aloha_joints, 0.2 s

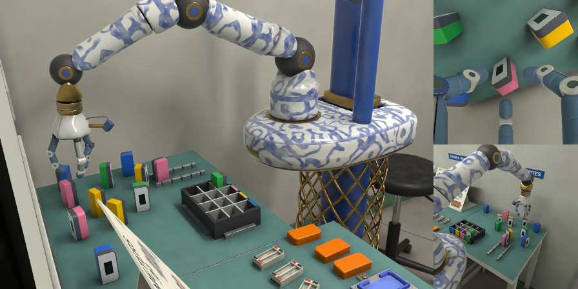R joints 5 57 -6 61 5 58 -48, 682 -85 105, 8 -2 -100, 79 61 6, 48, tips 0 -32 146, 28 16 146, -27 16 147. Torso joints 560. Base. Camera 791 946 553, -41 -83 -38, -89 46 -4
[0.082, 0.997, -0.102, 1.058, 0.094, 1.005, -0.837, 0.34, 0.000, -0.032, 0.146, 0.028, 0.016, 0.146, -0.027, 0.016, 0.147, 0.560, 0.000, 0.000, 0.000]

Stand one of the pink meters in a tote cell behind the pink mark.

[0.122, 1.099, -0.060, 0.892, 0.063, 1.048, -0.998, 0.34, 0.000, -0.032, 0.146, 0.027, 0.016, 0.146, -0.027, 0.016, 0.146, 0.560, 0.000, 0.000, 0.000]
